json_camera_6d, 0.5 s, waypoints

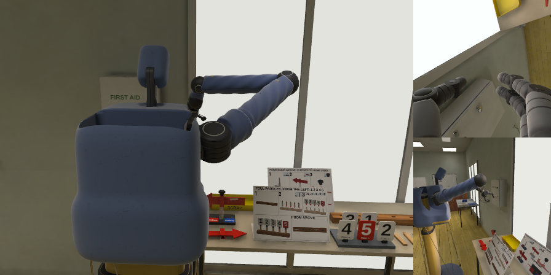R -106 -74 2035, -19 44 88, -47 75 -47, 61, tips 0 -43 177, 15 41 178, -15 41 178. Base. Camera 1040, 1 -97 -25
{"arm": {"position": [-0.106, -0.074, 2.035], "rotation": [0.865, 0.498, -0.065, -0.466, 0.749, -0.470], "gripper": 0.061, "thumb": [0.000, -0.043, 0.177], "index": [0.015, 0.041, 0.178], "middle": [-0.015, 0.041, 0.178]}, "base": [0.000, 0.000, 0.000]}

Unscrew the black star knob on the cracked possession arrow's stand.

{"arm": {"position": [-0.014, 0.024, 2.040], "rotation": [0.406, 0.757, -0.512, -0.911, 0.289, -0.295], "gripper": 0.062, "thumb": [0.000, -0.043, 0.177], "index": [0.015, 0.042, 0.178], "middle": [-0.015, 0.042, 0.178]}, "base": [0.000, 0.000, 0.000]}
